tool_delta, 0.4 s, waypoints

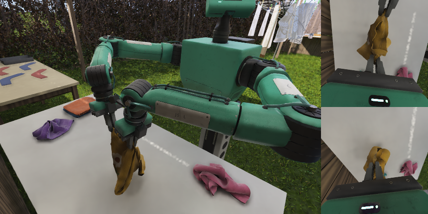R -180 402 534, 16 97 -16, 71 0 70, 7. L -90 398 439, -16 97 15, 71 1 71, 7. Base. Camera 1461, 1 49 87, 100 -3 0

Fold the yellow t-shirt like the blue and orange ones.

R499500500500500500499 L500500500500500500499 B497479503
